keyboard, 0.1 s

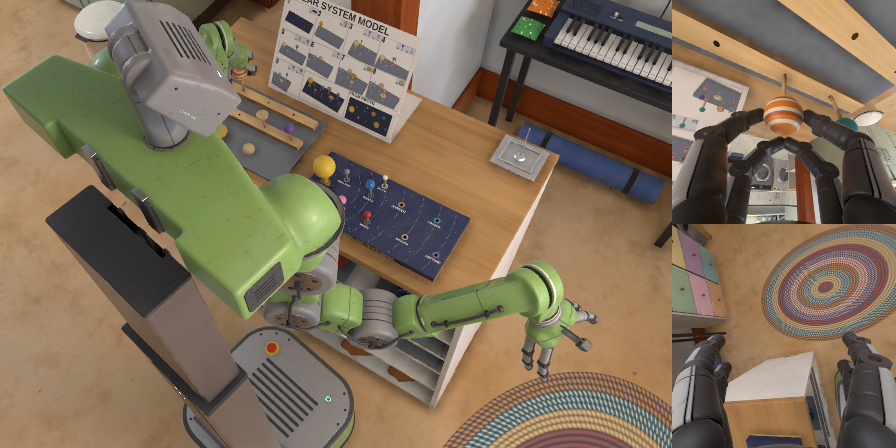R 397 1184 441, 42 91 -3, -68 29 -67, 126, tips 18 -74 147, 18 74 147, -18 74 147, -18 -74 147. L -317 1303 1323, 5 86 51, -99 0 10, 38, tips 18 26 146, 18 -28 146, -18 -4 146, -18 5 146. Base. Camera 2260, -3 85 52, 100 3 0

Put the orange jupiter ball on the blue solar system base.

L> a1 r4 x15
